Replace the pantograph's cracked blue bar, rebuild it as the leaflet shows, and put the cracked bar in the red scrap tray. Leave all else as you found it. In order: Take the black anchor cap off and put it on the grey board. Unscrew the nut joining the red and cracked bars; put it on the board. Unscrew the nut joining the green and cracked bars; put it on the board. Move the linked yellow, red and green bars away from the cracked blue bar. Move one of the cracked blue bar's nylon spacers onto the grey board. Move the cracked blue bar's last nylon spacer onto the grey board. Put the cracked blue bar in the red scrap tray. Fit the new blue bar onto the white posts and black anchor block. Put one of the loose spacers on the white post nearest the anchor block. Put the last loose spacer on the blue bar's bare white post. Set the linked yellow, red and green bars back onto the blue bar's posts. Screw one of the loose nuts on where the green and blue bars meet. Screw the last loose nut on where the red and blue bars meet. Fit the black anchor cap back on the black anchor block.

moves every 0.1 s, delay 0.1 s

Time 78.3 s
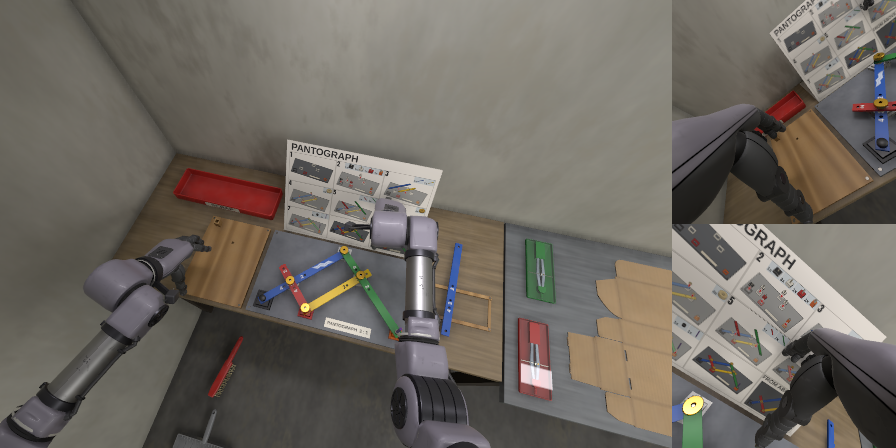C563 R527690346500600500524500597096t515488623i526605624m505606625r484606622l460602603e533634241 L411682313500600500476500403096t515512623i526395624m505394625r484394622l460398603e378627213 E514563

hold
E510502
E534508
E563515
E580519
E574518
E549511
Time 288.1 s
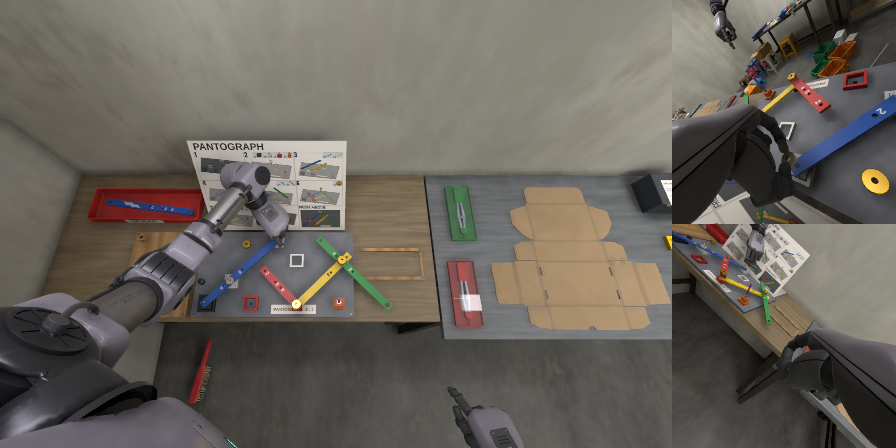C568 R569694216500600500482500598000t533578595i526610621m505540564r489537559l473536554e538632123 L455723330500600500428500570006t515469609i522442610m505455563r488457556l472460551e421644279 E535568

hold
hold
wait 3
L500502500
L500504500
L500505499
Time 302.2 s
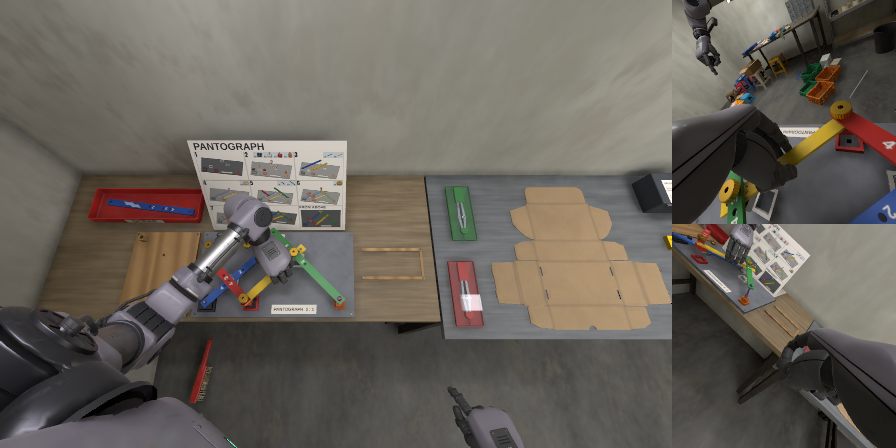C568 R569694216500600500482500598000t533578595i526610621m505540564r489537559l473536554e538632123 L456719300495599491436503577016t515469624i522437626m505438625r488440621l470443609e413649257 E535568

L500509500
hold
L500500501
Lt504466485
hold
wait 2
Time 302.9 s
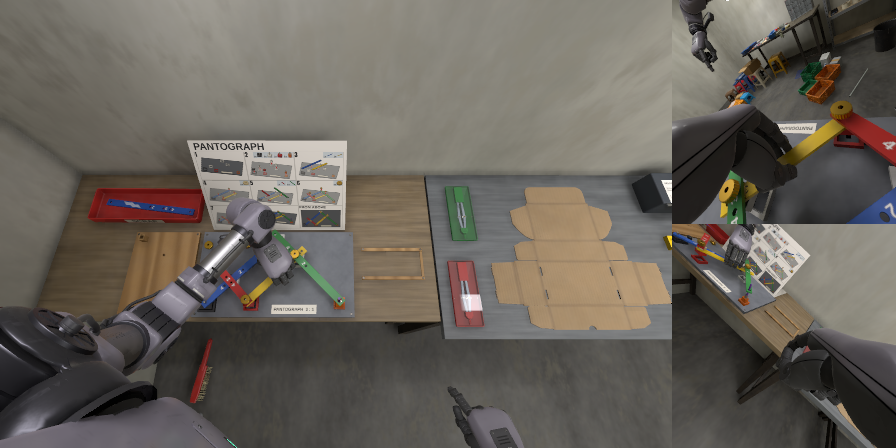C568 R569694216500600500482500598000t533578595i526610621m505540564r489537559l473536554e538632123 L456722300495600492436503577016t515469624i522437626m505438625r488440621l470443609e415650257 E535568

L500500500
L500503500500500501500
L500505499
L500505500
L500505500
L500505500
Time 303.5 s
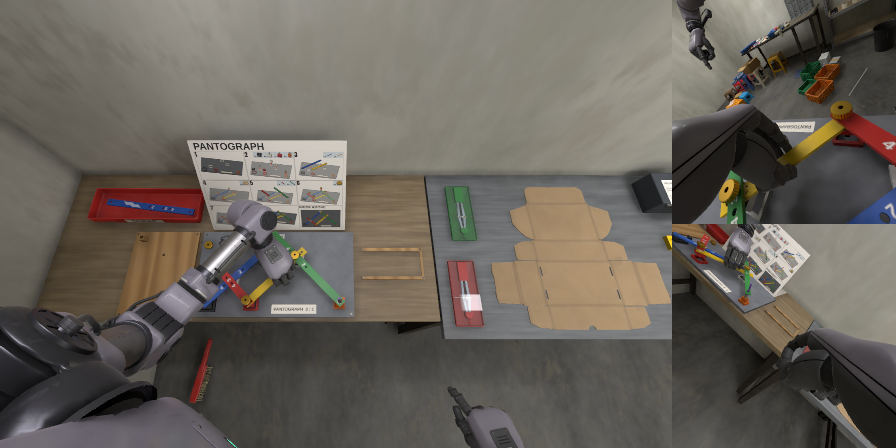C568 R569694216500600500482500598000t533578595i526610621m505540564r489537559l473536554e538632123 L456725300494599492436502577016t515469624i522437626m505438625r488440621l470443609e416650257 E535568

L500505500
L500505500
L500505500
L500506500
L500505500
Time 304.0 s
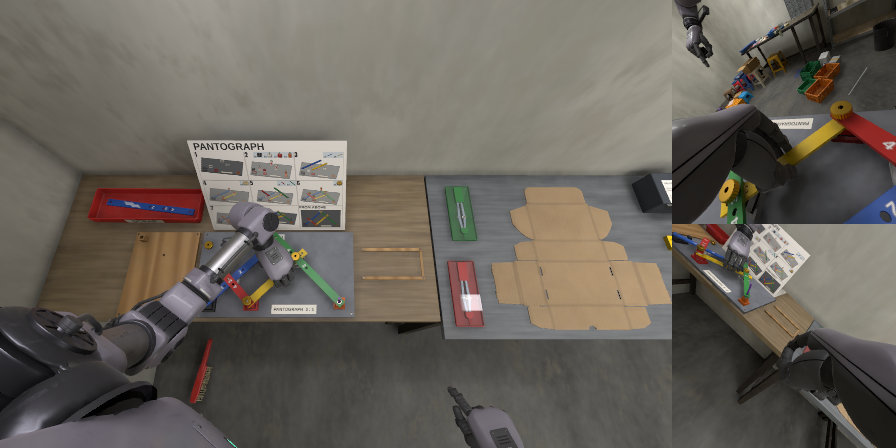C568 R569694216500600500482500598000t533578595i526610621m505540564r489537559l473536554e538632123 L456728300494599492436503577016t515469624i522437626m505438625r488440621l470443609e418651257 E535568

L500505500
L500505500
L500504500
L500502500
hold
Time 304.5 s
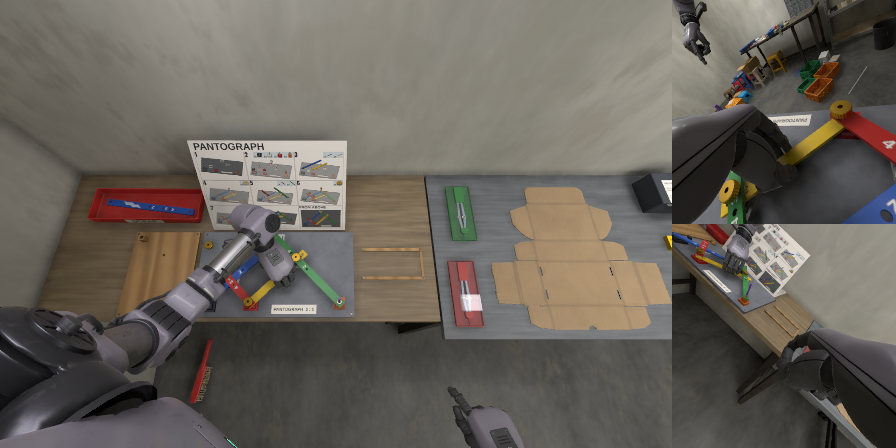C568 R569694216500600500482500598000t533578595i526610621m505540564r489537559l473536554e538632123 L456730300494599492436502577016t515469624i522437626m505438625r488440621l470443609e420651258 E535568

hold
L500501500499500500500t502477492i499515495m500507497r500503499
Lt500494498i500504499m500502499r500501500
Lt500501500i500499500m500499500r500499500
Ll500499500
Li500499500m500499500r500499500l500498500
Lt500500499i500499500m500499500r500498500
Lt500503500i500497500m500496500r500496500l499496500
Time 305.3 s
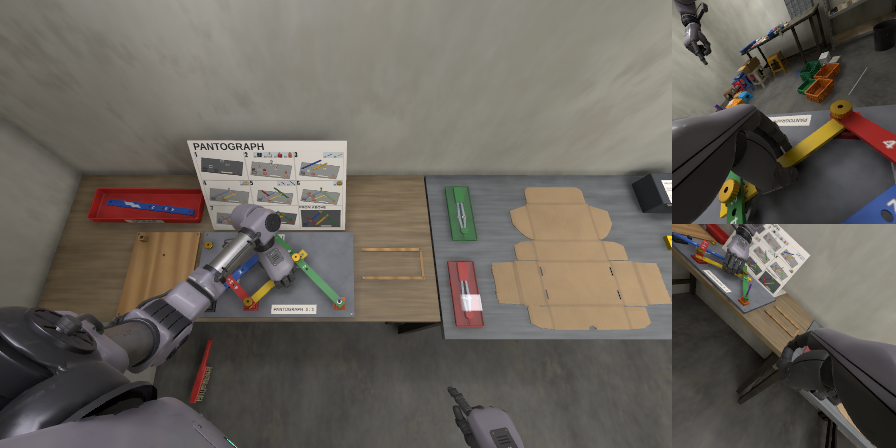C568 R569694216500600500482500598000t533578595i526610621m505540564r489537559l473536554e538632123 L456730300494599491436503577021t515471625i522435626m505437625r488438622l470442609e420651258 E535568

Lt500507500i501494499m500493500r499493500l498491500
Lt500509500i501492499m500491500r499491500l498491500
Lt500505500i501495499m500494500l498491500
Li500498500m500498500l498493500
hold
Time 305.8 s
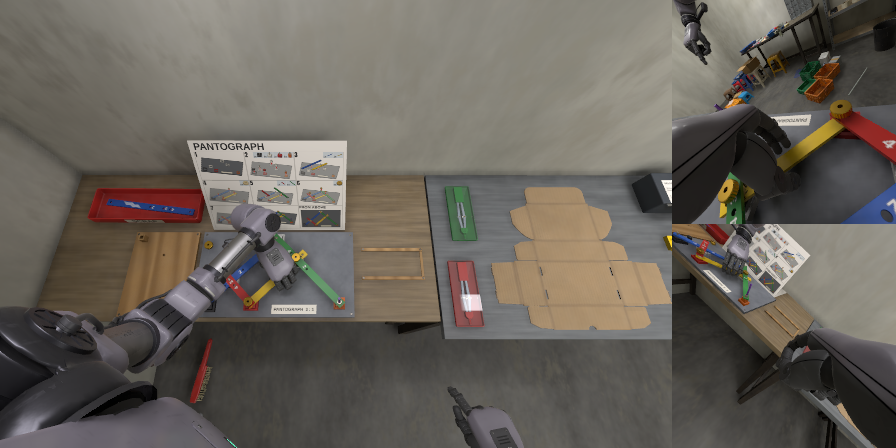C568 R569694216500600500482500598000t533578595i526610621m505540564r489537559l473536554e538632123 L456730300494599491436503577037t515479624i523427625m505427625r487428622l467431610e420651258 E535568

L500498500
L500492500
L500485500
L500479500
L500476500
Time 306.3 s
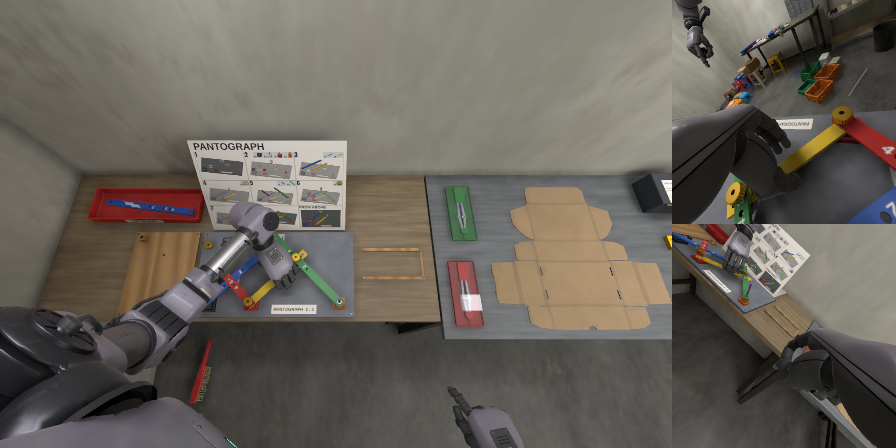C568 R569694216500600500482500598000t533578595i526610621m505540564r489537559l473536554e538632123 L456726300494599491436503577037t515479624i523427625m505428625r487428622l467427610e418651257 E535568

L500478500
L500483501
L500490500
hold
hold
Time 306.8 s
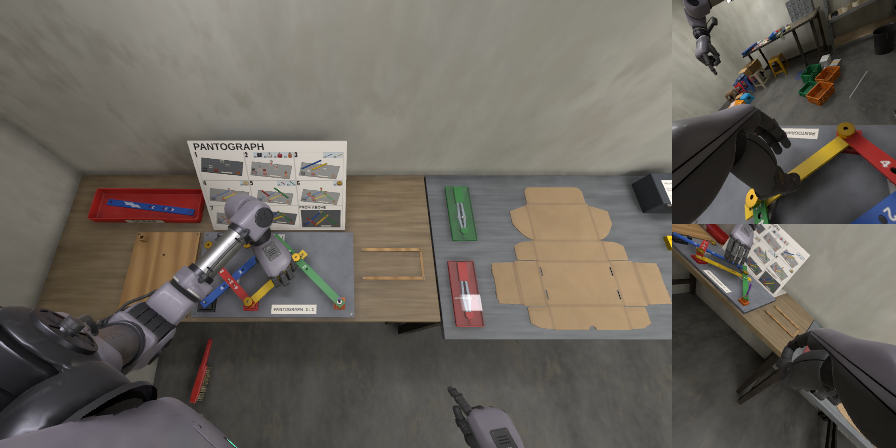C568 R569694216500600500482500598000t533578595i526610621m505540564r489537559l473536554e538632123 L456718300494599491436503577037t515479624i523427625m505428625r487428622l467427610e413649256 E535568

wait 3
Lt500501500i500497500m500499500
Lt500510501i501488502m500493501r501508496l500502499
Lt500522501i502480502m500481502r502525481l504518493
Lt500528499i503474499m500472500r502532460l506531478
Lt500523497i502481497m500474498r501521454l506531458
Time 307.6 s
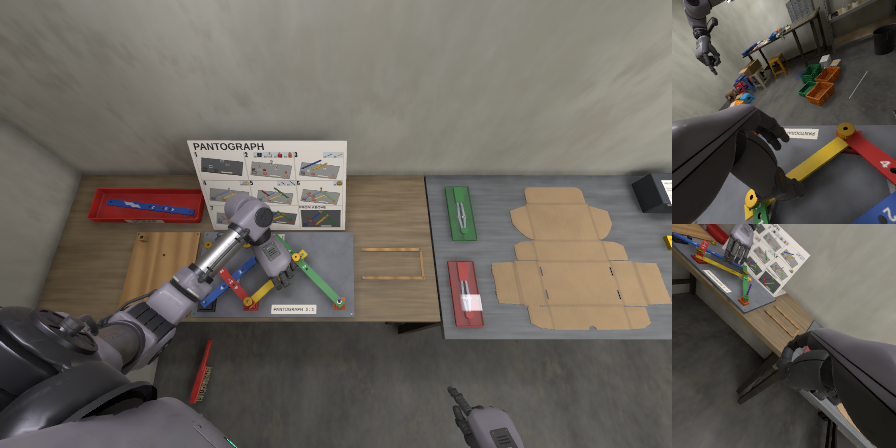C568 R569694216500600500482500598000t533578595i526610621m505540564r489537559l473536554e538632123 L456718300494599491436503577067t515494626i524411628m505415627r488447609l469440605e413649257 E535568

Li501488497m500484498r500506466l502515460
Lr500501487
Lr500499495l500499492
Lt500501500l500500497
Lr500499498
hold
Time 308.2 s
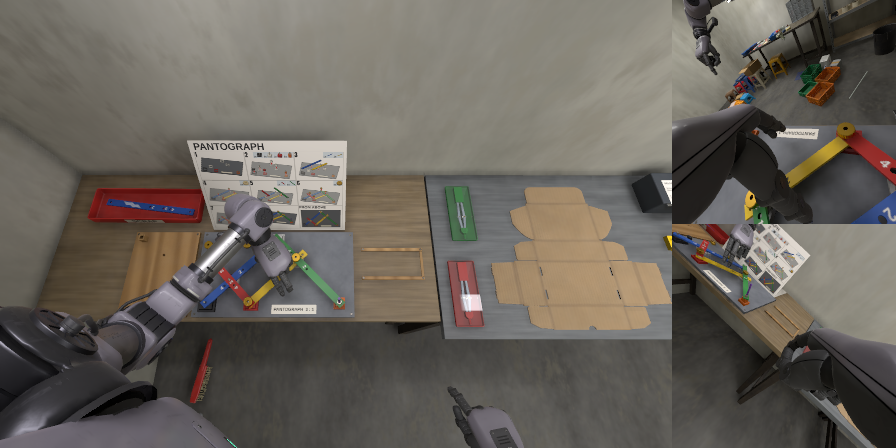C568 R569694216500600500482500598000t533578595i526610621m505540564r489537559l473536554e538632123 L456718300494599491436503577096t515512623i526394624m505393625r489460566l473462560e413649257 E535568

Lt500495502i500503501m500501500
L497500504501495501500t500490502i499506501m500504500
L492499508502487501500t500488501i499509501m500508500
L485499515503476501500t500489500i499510500m500510500
L479499520504468501500t500492500i499510500m500511500
L476499525504461501500i499510500m500511500
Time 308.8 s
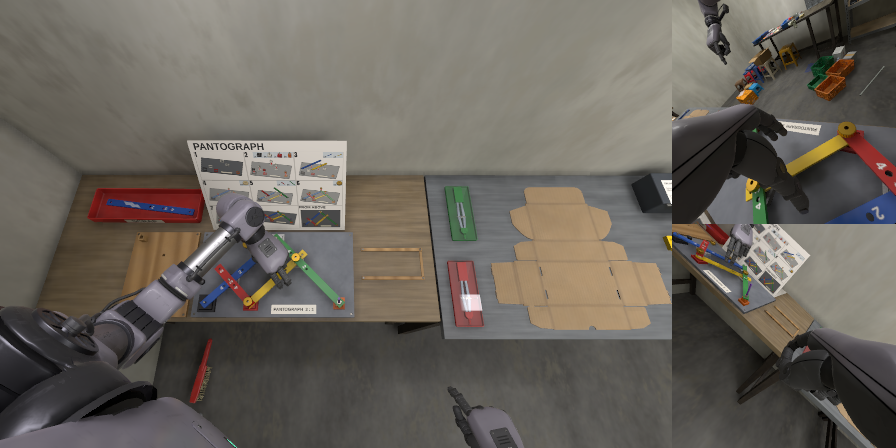C568 R569694216500600500482500598000t533578595i526610621m505540564r489537559l473536554e538632123 L453718303494599492424500565083t515501626i525404626m505401625r489460566l473462559e406647257 E535568

L475498526505459501500t500498498i499510500m500511500
L476498525505459500500t500495500i499510500m500510500
L476498526505458499500t500492500i499511500m500510500
L475499526504458499500t500490500i500505500m500511500
L476499526504459499500t500490500i500505500m500505500
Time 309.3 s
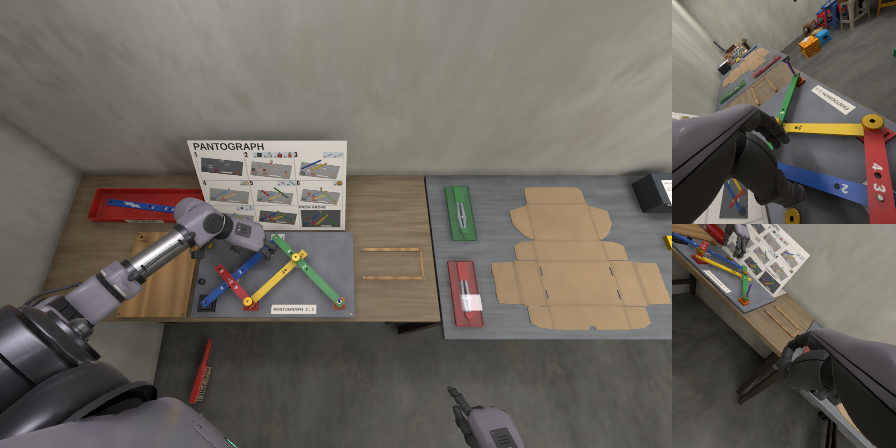C568 R569694216500600500482500598000t533578595i526610621m505540564r489537559l473536554e538632123 L441717316497600496400497499058t515492625i523421626m505418625r489460566l473462559e383634257 E535568

L478501523504464499500t500491500i500503500m500505500
L483504518503471499500t500493499i499507499m500504499r500500499
L489510511502481499500t500501500i500501500m500501500r500501500
L494516506502489500500t500499500m500501500r500500501
L498514503t501490498i500504499m500504499r500500499l500500499
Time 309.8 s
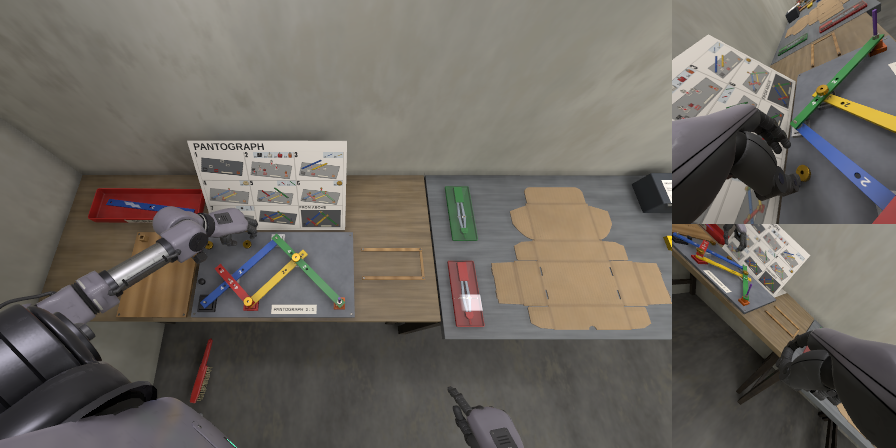C568 R569694216500600500482500598000t533578595i526610621m505540564r489537559l473536554e538632123 L432718327500600499416499446038t515480624i523428625m505427625r489460566l473462559e378630252 E535568

L500508501t500499500i500499500m500500501r500499500l500501500
L499502500500500500500t500501500i500499500m500499500l500500501
Lr500500501l500500501
Lm500499500
hold
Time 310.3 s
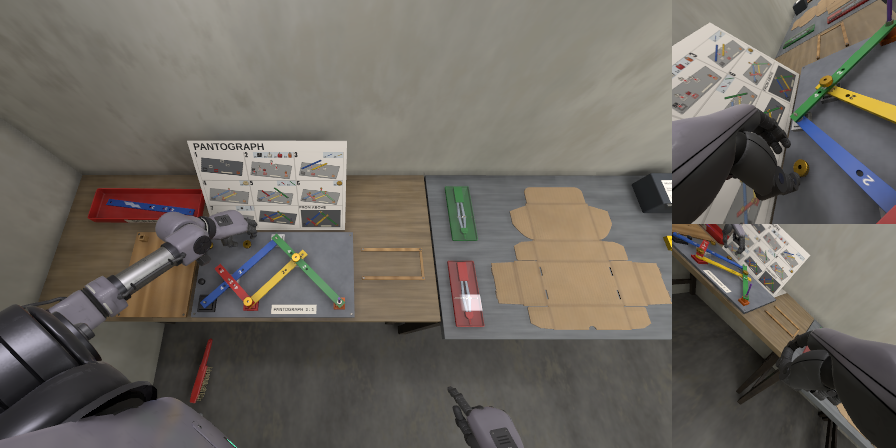C568 R569694216500600500482500598000t533578595i526610621m505540564r489537559l473536554e538632123 L431722327500600500418500443038t515479624i523427625m505427625r489460566l473463560e381633251 E535568

hold
L500511500
L501522499
L502526499
L501522499
L499513500
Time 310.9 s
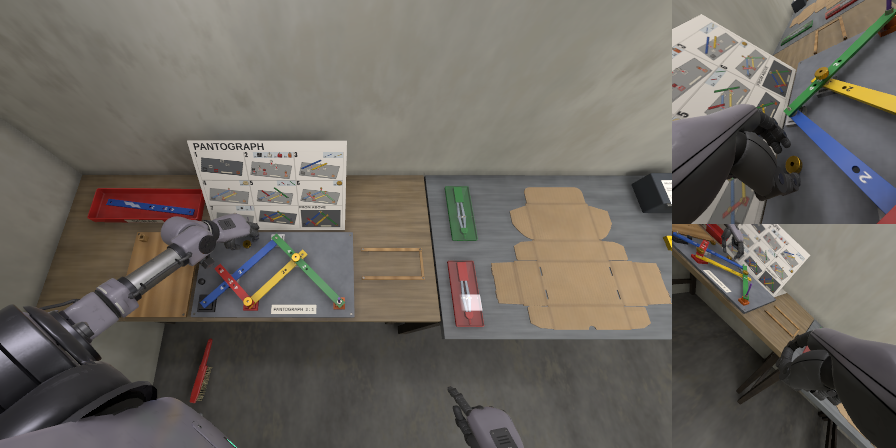C568 R569694216500600500482500598000t533578595i526610621m505540564r489537559l473536554e538632123 L431729327500600500418500443038t515479624i523427625m505426625r489460566l473463560e386637251 E535568

hold
L500500500
Lt500499500i500501500m500502500
Lt500496500i500505500m500505500
Lm500505500
Lt500496500i500505500m500505500
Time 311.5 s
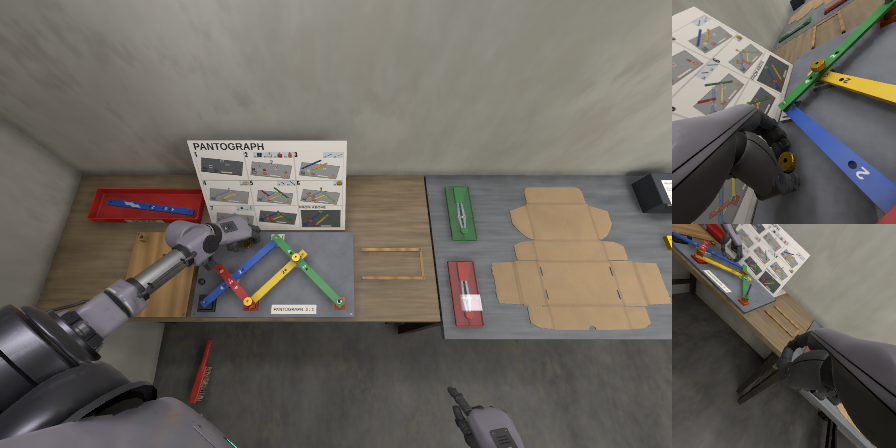C568 R569694216500600500482500598000t533578595i526610621m505540564r489537559l473536554e538632123 L431732327500600500418500443035t515478624i523428625m505428625r489460566l473463560e388638251 E535568

Lt500497500i500505500m500505500
Lt500497500i500505500m500505500
Lt500497500i500505500m500505500
Lt500497500i500505500m500505500
Lt500501500i500501500m500505500
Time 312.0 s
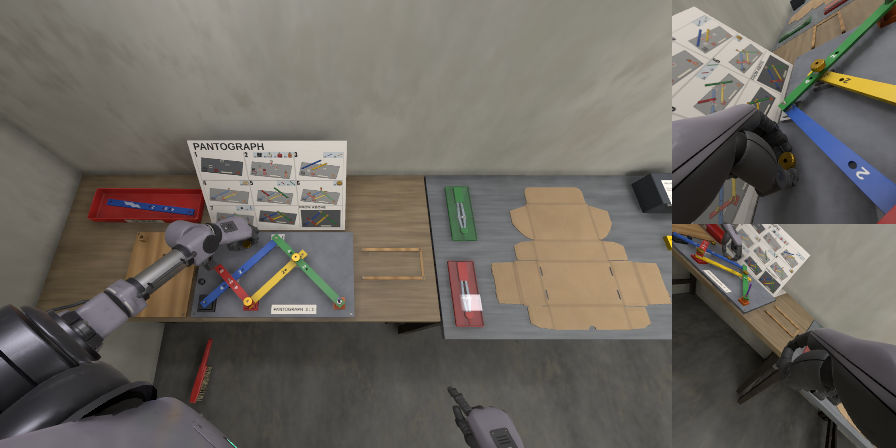C568 R569694216500600500482500598000t533578595i526610621m505540564r489537559l473536554e538632123 L431732327500600500418500443022t515473624i522436625m505436625r489460566l473463560e388638251 E535568

Lt500494499i500503499m500503499r500500499l500500499
Lt501481495i499508497m500507496r500500497l500500498
Lt502472490i499512495m500510494l500500497
Lt502479493i499510497m500509496r500500497
Lt502478493i499512497m500511496r500500497l500500498
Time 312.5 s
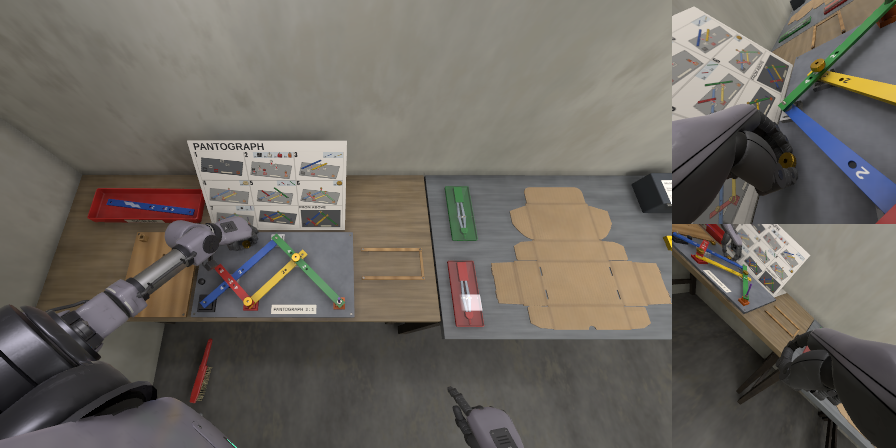C568 R569694216500600500482500598000t533578595i526610621m505540564r489537559l473536554e538632123 L431732327500600500418500443018t515471624i522438625m505438625r489460564l473462557e388638251 E535568

Li499512496m500512495r500500497l500500498
Li499513496r500500497l500500498
Lt503477492i499513495r500500497l500500498
Lt503476492l500499498
Lm500512494r500499497l500499498
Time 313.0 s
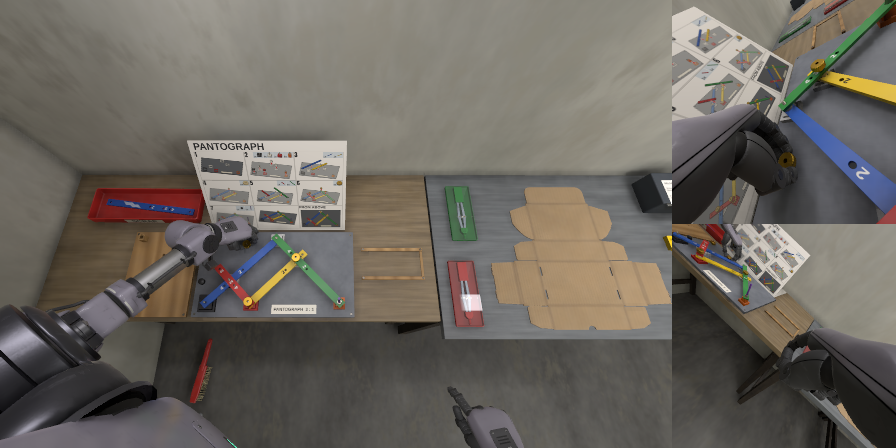C568 R569694216500600500482500598000t533578595i526610621m505540564r489537559l473536554e538632123 L431732327500600500418500443018t515471624i522439625m505439625r489460559l473462555e388638251 E535568

L500499500t503475491i499513495m500513494l500499498
L500493500t503474490l500499498
L500485501t503473490i499514495r500499499
L499473501500499500500r500498499l500499499
L501466500500496500500
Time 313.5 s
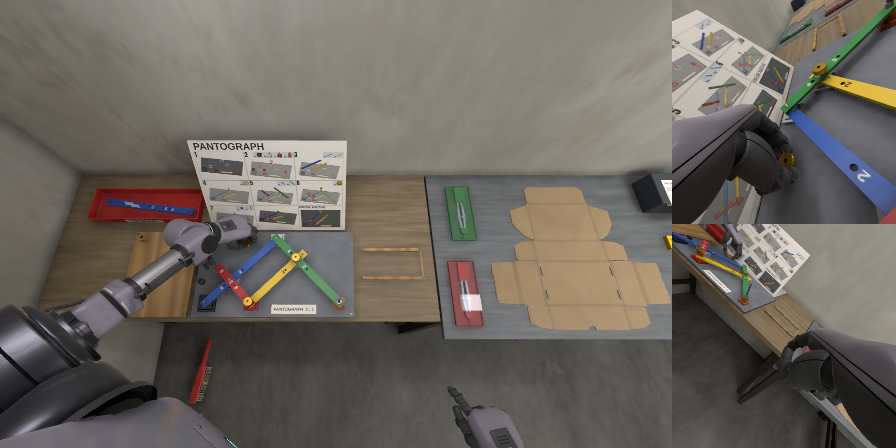C568 R569694216500600500482500598000t533578595i526610621m505540564r489537559l473536554e538632123 L431729327500600500418500443017t515471624i522439625m505439625r488459556l472461552e386637251 E535568

L505471500500489500500t503472489i499515495m500514494l500499499
L511481501500481500500t503470488i499515494
L519492503500470500500i499516494
L524498504500461500500m500515493
L527502504501455500500
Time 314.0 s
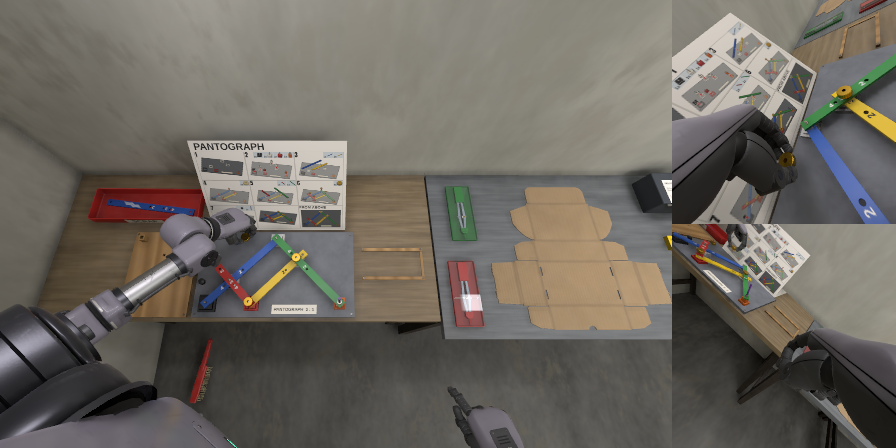C568 R569694216500600500482500598000t533578595i526610621m505540564r489537559l473536554e538632123 L435717328499600500435499424017t515471624i522439625m505439625r488457556l472460551e384636244 E535568

L527502504501452500500
L528502505501451500500
L528502505501451500500
L526501504500456501500
L522501503500462501500
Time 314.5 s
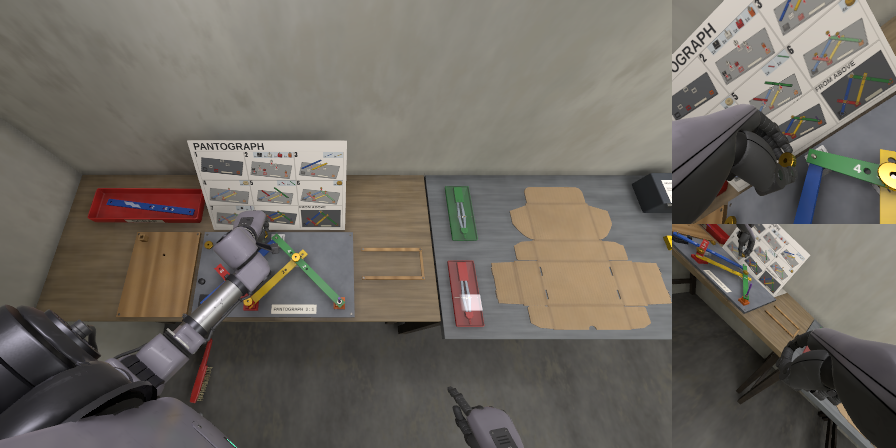C568 R569694216500600500482500598000t533578595i526610621m505540564r489537559l473536554e538632123 L448718330501600500511500401017t515471624i522439625m505439625r488457556l472460550e416651234 E535568

L516503502500474501500
L509505501500487500500
L503504500499494500500
hold
hold
